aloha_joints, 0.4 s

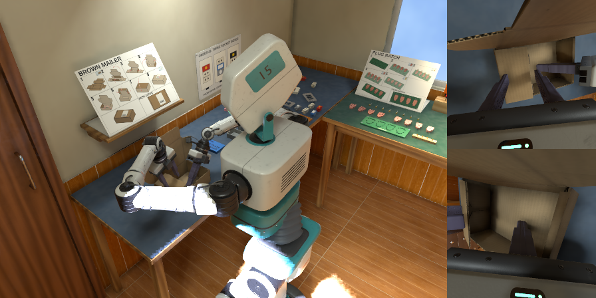R joints 78 37 -102 88 -67 43 -146, 484 -40 16, 0 61 -79, 1 -79 -61, 0. L joints 84 32 -87 94 -89 73 -118, 494 58 108, 6 -30 -95, 1 -95 30, 62. Torso joints 336. Base. Camera -482 881 1167, 51 -63 -58, -79 -61 -4
[1.472, 0.561, -1.524, 1.639, -1.556, 1.279, -2.061, 0.48, 1.357, 0.647, -1.779, 1.533, -1.174, 0.757, -2.540, 0.00, 0.336, 0.000, 0.000, 0.000]

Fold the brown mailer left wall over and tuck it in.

[1.461, 0.418, -1.587, 1.519, -1.603, 1.325, -2.034, 0.49, 1.341, 0.623, -1.806, 1.504, -1.198, 0.756, -2.531, 0.00, 0.334, 0.000, 0.000, 0.000]
